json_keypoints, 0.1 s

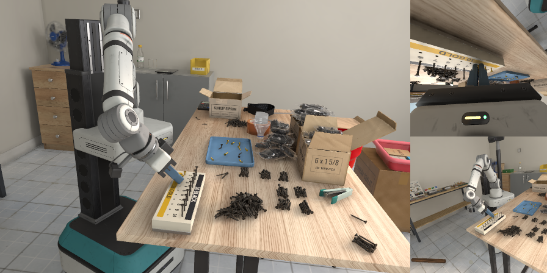R 547 -299 46, 28 59 -75, -90 43 1, 2. Base. Camera 969 -876 412, -48 81 -33, 85 52 4
{"arm": {"points": [513.4, -370.0, 136.8, 556.8, -303.5, 46.2, 536.6, -293.8, 46.4]}, "base": [0.0, 0.0, 0.000]}

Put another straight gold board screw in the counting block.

{"arm": {"points": [513.5, -370.1, 136.5, 563.7, -306.8, 45.8, 530.0, -290.5, 46.2]}, "base": [-0.2, 0.0, 0.000]}
